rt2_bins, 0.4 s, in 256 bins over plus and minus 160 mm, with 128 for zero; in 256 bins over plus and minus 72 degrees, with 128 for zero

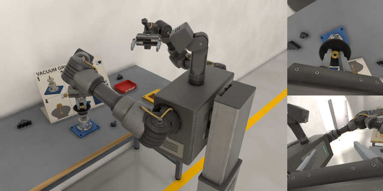R 374 -94 464, -47 88 -7, 88 47 -2, 110. L 618 127 148, 0 0 -100, 71 70 0, 22. Base. Camera -357 896 968, 51 -68 -53, -80 -60 0

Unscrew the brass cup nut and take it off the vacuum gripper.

0 128 128 128 128 128 128 0 128 128 128 128 127 213 224 128 128 128
